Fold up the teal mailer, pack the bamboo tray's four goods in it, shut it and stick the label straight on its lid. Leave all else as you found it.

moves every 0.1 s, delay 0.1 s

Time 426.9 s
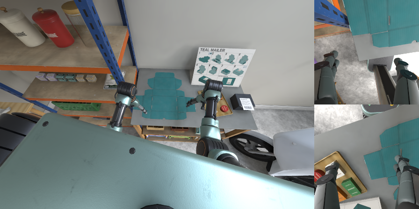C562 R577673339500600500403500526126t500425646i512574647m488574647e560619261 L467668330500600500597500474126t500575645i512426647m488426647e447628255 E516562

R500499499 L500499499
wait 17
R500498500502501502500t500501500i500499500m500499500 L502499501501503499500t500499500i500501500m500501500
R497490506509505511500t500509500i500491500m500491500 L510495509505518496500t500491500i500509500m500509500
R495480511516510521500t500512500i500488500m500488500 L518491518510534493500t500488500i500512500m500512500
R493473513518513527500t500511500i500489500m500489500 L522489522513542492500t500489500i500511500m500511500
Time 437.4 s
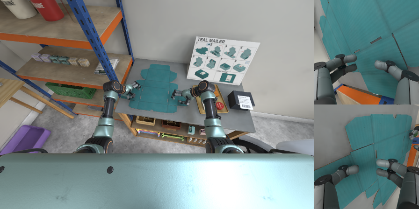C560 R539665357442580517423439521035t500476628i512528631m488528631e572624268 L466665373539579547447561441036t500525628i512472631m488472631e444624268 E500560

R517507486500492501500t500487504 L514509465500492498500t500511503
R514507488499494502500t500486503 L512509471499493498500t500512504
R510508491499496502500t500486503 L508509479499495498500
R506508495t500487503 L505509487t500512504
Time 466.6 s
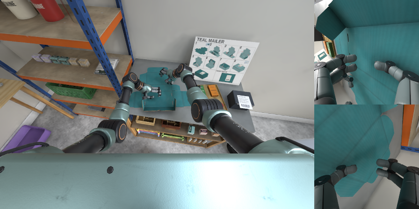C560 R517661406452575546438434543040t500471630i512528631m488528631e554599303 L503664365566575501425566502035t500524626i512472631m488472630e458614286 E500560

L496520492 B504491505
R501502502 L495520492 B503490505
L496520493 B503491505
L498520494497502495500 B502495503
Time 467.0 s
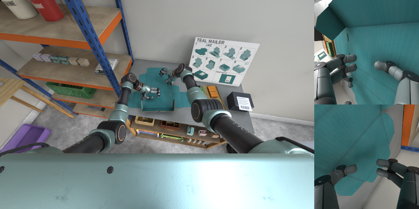C560 R517661406452575546438434543040t500471630i512528631m488528631e554599303 L501664363566575501425566502035t500524626i512472631m488472630e456615284 E500560

L499520494t500517505
hold
hold
hold
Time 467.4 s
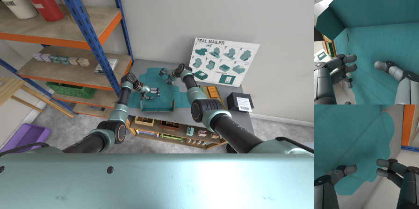C560 R517661406452575546438434543040t500471630i512528631m488528631e554599303 L501664363566575500425566503035t500525626i512472631m488472630e457615285 E500560

hold
R514497491493499494500 L503505500499499499500
R529493479487498487500 L506510499499498498500
R536491473484498484500 L507516497499498494500t500514504
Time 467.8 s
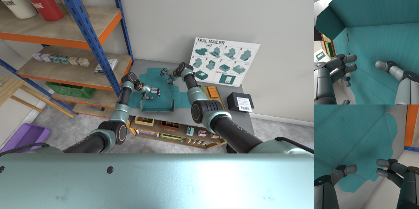C560 R521660402456580540434441547040t500471630i512528631m488528631e554600301 L502664362564576500424564502040t500530628i512472631m488472630e458615283 E500560

R535491472484498484500 L506521494498498493500
R535494475484498485500 L505522493t500508503
R536501478485498486500 L505523493t500508504
R531518486489498490500 Lt500507504
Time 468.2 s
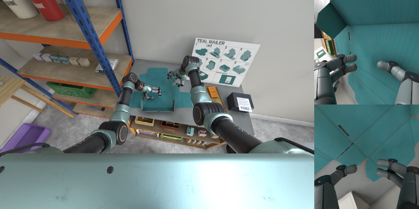C560 R537657391475595520422468554040t500471630i512528631m488528631e557602301 L503664364565576503424565501041t500530627i512472631m488472630e459615284 E500560

R523533495 L506522493t500507505
R514534499 Lt500507505
R503525501 Lt500506505
R492514502
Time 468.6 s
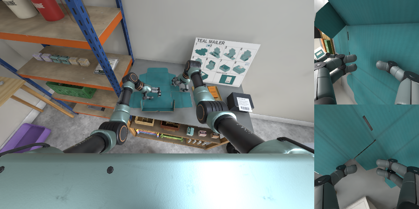C560 R545668388481597513420477555040t500471630i512528631m488528631e560601302 L502664364564577503423564500039t500528627i512472631m488472630e459615284 E500560

R485505502 Lt500506504
R488504500499500500500
Lt500506504
Rt500499501
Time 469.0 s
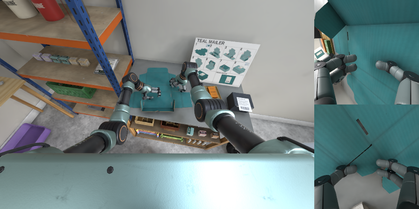C560 R541670388482598513419478555039t500472629i512528631m488528631e558599304 L502664364564577503423564500038t500528627i512472631m488472630e459615284 E500560

L509521493497501492500t500505504
hold
hold
R504498500500496501500t500499502 L509520493
R508493500501491501500
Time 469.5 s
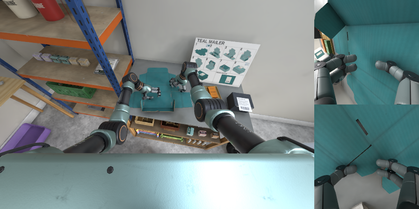C560 R541670388482598512419478554040t500471629i512528631m488528631e558599304 L502664364564577502423564501037t500527627i512472631m488472630e459615284 E500560

R511494501501487501500 Lt500505504
R510499500501485500500t500500499
R506507500500489500500
R501512501500495500500
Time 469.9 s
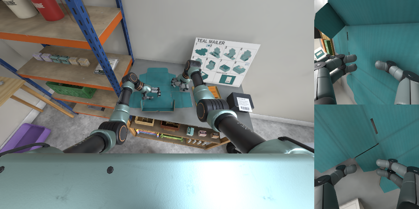C560 R544668387479597510410477538040t500470630i512528631m488528631e560599303 L502664364564577502423564500037t500526627i512472631m488472630e459615284 E500560

R497509501
R493504501
R491503501
R491503501
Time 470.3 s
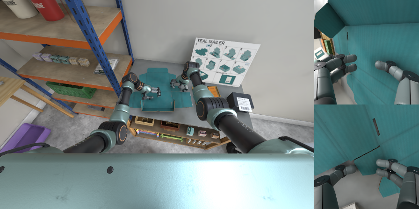C560 R543670388480597510409477535042t500469629i512528631m488528631e560598305 L502664364564576502423564501037t500526627i512472631m488472630e459615284 E500560

R492503500t500503501
R493504500
Rt500506500
Rt500507500
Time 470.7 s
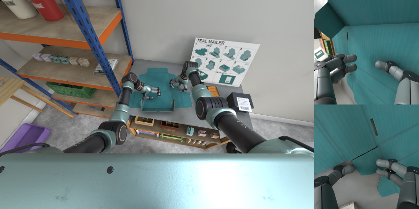C560 R542670388480598510409478535045t500466630i512528631m488528631e559598305 L502664364564577502423564500037t500526627i512472631m488472630e458615284 E500560

R494504500t500508500
R494501500499500502500t500509499
R493496500498500503500t500510499
R492490500499501504500t500511498
R490485500500501505500
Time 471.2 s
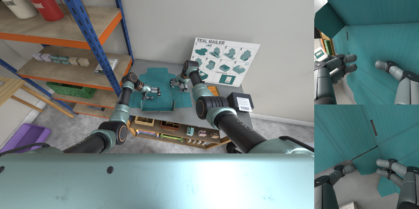C560 R542668388479597509409477535044t500467632i512528631m488528631e559597305 L502664364564577502423564500037t500526627i512472631m488472630e458615284 E500560

R488484500502501507500t500512496
R486485499504500511500t500513496
R484486499504500513500t500513495 Lt500504504
R482488500504500515500t500512497
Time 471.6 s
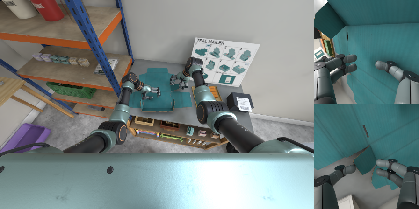C560 R540660388469594513412467534041t500470629i512528631m488528631e560601302 L502664364564577502423564501037t500527627i512472631m488472630e458615284 E500560

R478490501505501516500
R475492501506501517500t500503501
R470497502505500514500t500498503
R468504503504500511500t500495504
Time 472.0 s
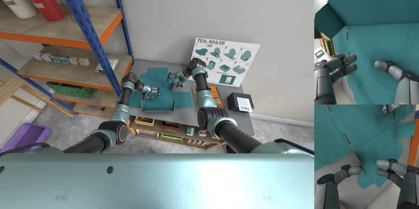C560 R531654387450584520422446531029t500482625i512528631m488528631e562606297 L502664364565576502424565501036t500525627i512472631m488472630e459615284 E500560

R467510503t500493505
R471515502t500493504 Lt500506504
R476521503500500500500t500493503
R483525504500501499500 Lt500507504
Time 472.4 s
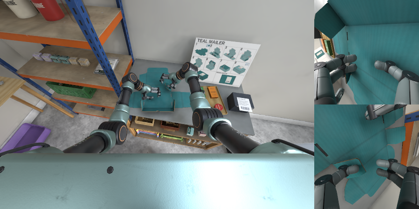C560 R517659388444580522425440529037t500474630i512528631m488528631e557607296 L502664364565576502424565500036t500525628i512472631m488472630e459615284 E500560

R493516512501506500500t500496501
R502503521502511502500t500497500
R505499525502514503500
R506498527502514504500 L510520493
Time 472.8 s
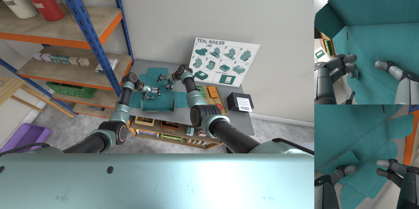C560 R514663394447579529429439536041t500470631i512528631m488528631e554604299 L502664364565576502424565501037t500526628i512472631m488472630e459615284 E500560

R506497526502514504500t500499499
R506496525502513503500 Lt500507504
R504498516502508502500t500500499
R502500507501503501500t500501499
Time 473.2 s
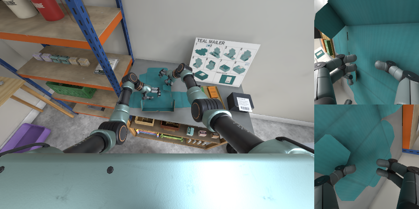C560 R516661404450576541440435547042t500469630i512528631m488528631e555599303 L502664364564576502424565500037t500526628i512472631m488472630e459615284 E500560

hold
Rt500501500
Rt500501500
hold
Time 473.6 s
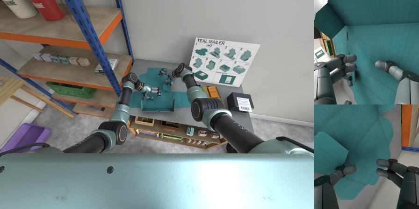C560 R516661405450576542441435548041t500470629i512528631m488528631e555598304 L502664364564576502424564500037t500526628i512472631m488472630e459615284 E500560

R502502501t500501500
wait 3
R502502500505495498500
R501501499510489497500t500500501
R501501497511486496500
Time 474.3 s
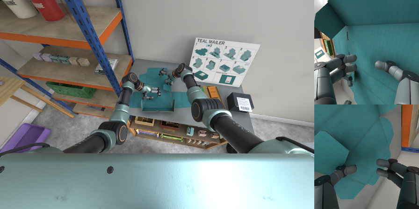C560 R516661404450575543439434544040t500471629i512528631m488528631e555599303 L502664364565576502424565500037t500526627i512472631m488472630e459615284 E500560

R501501498512486496500t500500501
R501502498512486497500
R501502498512486497500
R501501498512487496500
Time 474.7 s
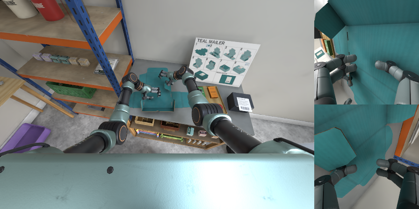C560 R516661403445570545429432518040t500471630i512528631m488528631e556603300 L502664364565576502424565500037t500526628i512472631m488472630e459615284 E500560

R501501498512487496500
R501500498512486497500
R501501497511486497500
R501502493510488497500
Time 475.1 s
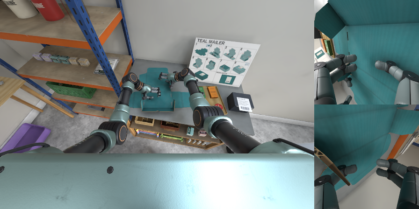C560 R516660401439565546424436490040t500471630i512528631m488528631e558605298 L502664364565576502424565500037t500526628i512472631m488472630e459615284 E500560

R501500490507490499500
R502491489500493505500
R504483489492496511500t500500499
R504480489489497515500
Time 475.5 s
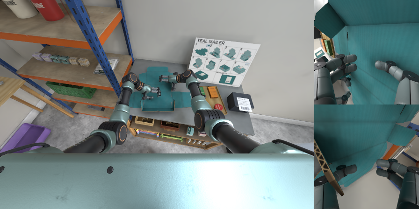C560 R516659397433561542427437473040t500471630i512528631m488528631e560608295 L502664364565576502424565500037t500526627i512472631m488472630e459615284 E500560

R505479488488497516500t500500499
R504481485488496515500
R505482483488495515500
R504485479489495515500
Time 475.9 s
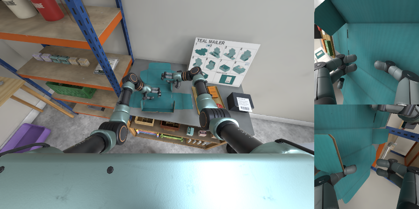C560 R517649391419551529443420480041t500470629i512528631m488528631e565607297 L503664363565576502424565500035t500525627i512472631m488472630e459615284 E500560

R505488476489495515500
R505494472490495513500 Lt500509504
R505500470491495511500
R502507469494497507500 Lt500510504
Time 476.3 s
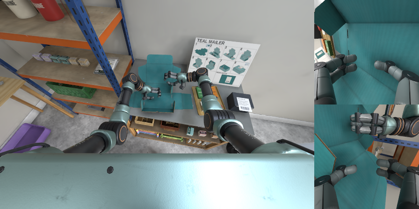C560 R519642381408536515462408487039t500472629i512528631m488528631e570609295 L503664363565576502424565500035t500524627i512472631m488472630e459615284 E500560

R501512471496499504500 Lt500510505
R501511482t500497501
Rt500496501
Rt500496501
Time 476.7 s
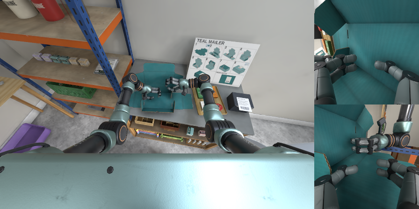C560 R519643370406532511467406491038t500473629i512528631m488528631e571615286 L503664364565576502424565501036t500525627i512472631m488472630e459615284 E500560

R500505502t500496501 Lt500510504
Rt500495501 L506516494
L504498495t500511504
L500477495
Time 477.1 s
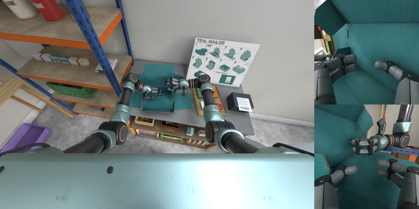C560 R519643370406531511468406491038t500473629i512528631m488528631e571616285 L503664363565576502424565501037t500526628i512472631m488472630e459615284 E500560

Rt500494501 L492460497496497494500
L483455499493494496500t500498500
Rt500492502 L470465498486488496500t500495499
L458477498479482496500t500494498
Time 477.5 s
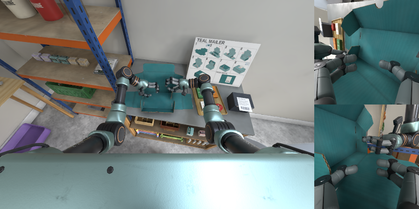C560 R519643369406532511467406491038t500473629i512528631m488528631e571616284 L498648361570572499428569490045t500534631i512472631m488472630e456616282 E500560

L453488497474478496500t500496499
Rt500493501 L455494498472477496500
Rt500493501 L463503498469476495500
Rt500493501 L473512498468475494500
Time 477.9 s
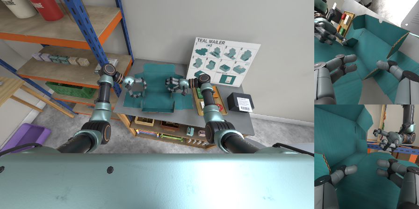C560 R519643369406532511467406492039t500472630i512528631m488528631e571616284 L479643359575567496443560444040t500529630i512472631m488472630e441616283 E500560

L480518498468474494500
Rt500493501 L484521499468475495500
L486523499468475495500
Rt500493500 L487522499470477495500
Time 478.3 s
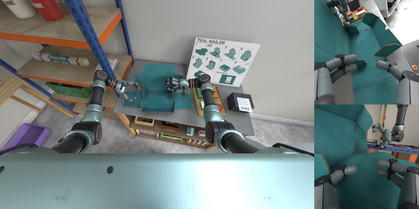C560 R519643369406532511467406492040t500471630i512528631m488528631e571616284 L471651359582557496477526406040t500529630i512472631m488472630e431615282 E500560

L492513499482486497500
L497504500494495499500
hold
Rt500493501
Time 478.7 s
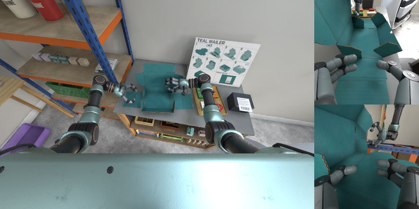C560 R519643369406532511467406492040t500471629i512528631m488528631e571616284 L468656359585553498495505400040t500529630i512472631m488472630e429615281 E500560

hold
hold
L501499500
L502498499
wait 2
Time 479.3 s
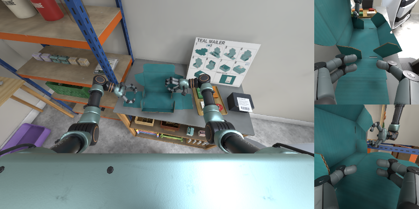C560 R519643369406532511467406492040t500471629i512528631m488528631e571616284 L468655358585553498495505400040t500529630i512472631m488472630e429615281 E500560

hold
Lt500503502i500498502m500497502
Lt500518508i500482509m500482509
Rt500493502 Lt500541509i500455511m500455511
Lt500559500i500437500m500437500
Lt500554491i500445491m500445491
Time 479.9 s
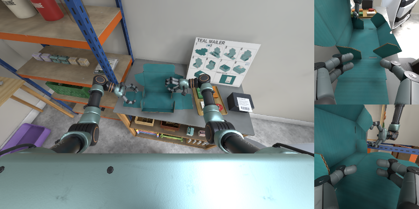C560 R519643369406532511467406492040t500471629i512528631m488528631e571616284 L468655358585553498495505400072t500545638i512455640m488455640e429615281 E500560

Lt500537486
Rt500494501 Li500485491m500485491
Li500493495
hold
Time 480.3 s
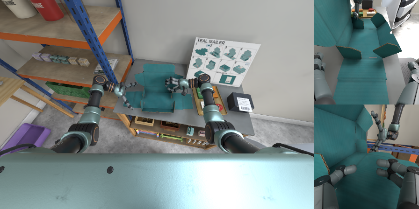C560 R519643369406532511467406492041t500470630i512528631m488528631e571616284 L468655358585553498495505400126t500600628i512401631m488401631e429615281 E500560

L503505500500500498500t500501499
L509516500500500495500m500499499
Rt500495500 L514524500499500493500
L516526500499500492500
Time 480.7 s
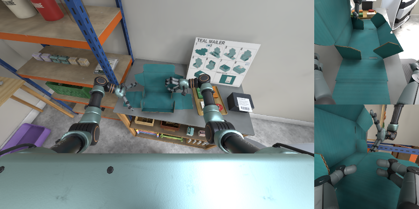C560 R519643369406532511467406492041t500470630i512528631m488528631e571616284 L470658358587550498495505400126t500602626i512397628m488398629e430615282 E500560

L517522500500499493500
L518516499500499496500
L519508499
L519504499500500500500
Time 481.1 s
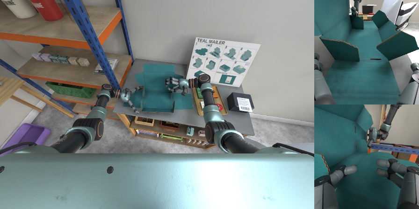C560 R519643369406532511467406492040t500471629i512528631m488528631e571616284 L477667358591541498496505400126t500602626i512397628m488398629e434613286 E500560

Rt500494501 L515501499
L508500500
hold
L500500500
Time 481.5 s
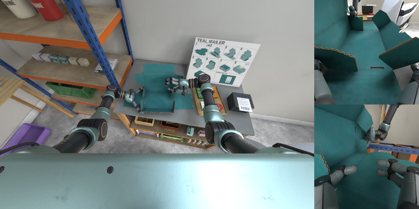C560 R519643369406532511467406492040t500471629i512528631m488528631e571616284 L483668358591541498496505400126t500602626i512397628m488398629e437614286 E500560

hold
hold
L500499501t500492508i500510506m500510506
Lt500488511i500514509m500513509
Rt500494502 L499498502t500488510i500504502m500513508
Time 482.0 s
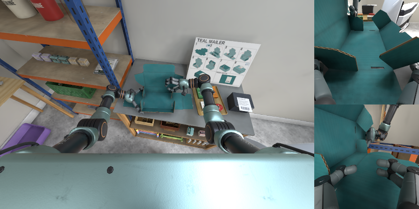C560 R519643369406532511467406492040t500471629i512528631m488528631e571616284 L483668358591541499496505400126t500599629i512401631m488403632e437614286 E500560

Lt500485510i500494496m500511507
L500498502t500497502m500510507
Rt500494501 L500498502t500494503i500504502m500505502
L501497503500500501500t500489506i500513508m500510505
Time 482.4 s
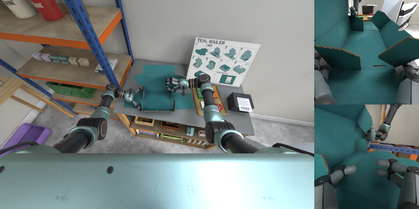C560 R519643369406532511467406492040t500471630i512528631m488528631e571616284 L482668359591541498496505400126t500589637i512399630m488412639e437613287 E500560

L501498503t500479509i500519511m500515506
L501497503500500501500t500478510i500516509m500517507
L501497503t500478509i500514507m500518508
Rt500495500 L501498502500500502500m500517507
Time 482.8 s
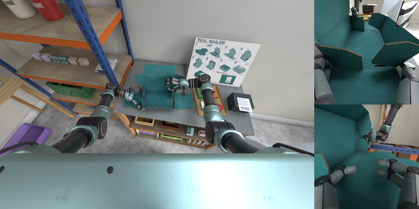C560 R519643369406532511467406492040t500471630i512528631m488528631e571616284 L482667360591542498496505400126t500581641i512414639m488417641e437613287 E500560

R502504499499500501500 L501498502t500482507i500511504m500517507
R505495498498500496500 L502498502501500502500t500482507i500510504m500517507
R508486496496500490500 L502498502t500482507
R513483493494501482500t500499500 L501498501501499501500t500481507i500508504m500517506
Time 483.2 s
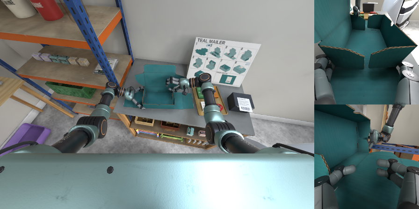C560 R520642368408538510462408494044t500467630i512528631m488528631e571616283 L482666360590544498495504400126t500579642i512419641m488420643e437612287 E500560

R517489491493501475500t500503500 L500498499501499501500t500481506i500510504m500518506
R520494490493502471500t500504500
R522499491493502470500t500504500 L500499499t500481506i500511505m500519507
R528508490494501469500
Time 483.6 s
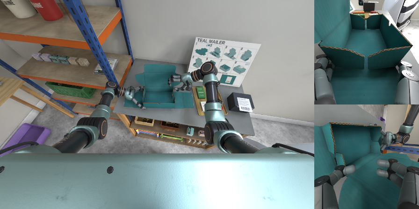C560 R529639365429570507430429503042t500469630i512528631m488528631e570616283 L482666361589545499496505400126t500578643i512419641m488420643e437613286 E500560

R532516488495500470500
R537521486496500469500
R535522486498500470500
R521514491499500481500 Lt500482506i500512505
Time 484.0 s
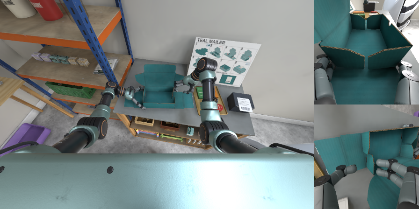C560 R544647360467594502406467508040t500471630i512528631m488528631e565616283 L482666361589545499496505400126t500578643i512419641m488421643e437613286 E500560

R508505496
hold
hold
R499500499
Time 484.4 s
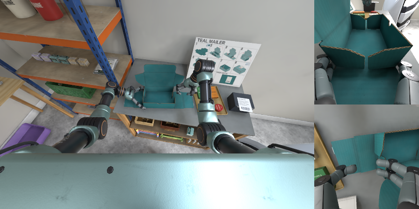C560 R548649358478597502403478508040t500471630i512528631m488528631e562617282 L482666361589545499496505400126t500579643i512420641m488421643e437613286 E500560

hold
R499499498 L500498498
R499498497 L499498498
R499498497 L499498497t500483506i500513505
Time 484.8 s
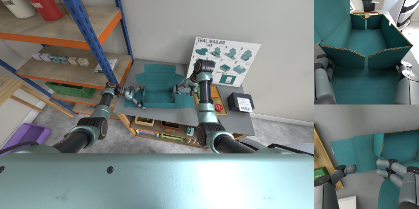C560 R548649358478597502403478508040t500471630i512528631m488528631e562617281 L482666360589545499496505400126t500579643i512420641m488421643e437613286 E500560

R499498498
hold
hold
hold
B499505500
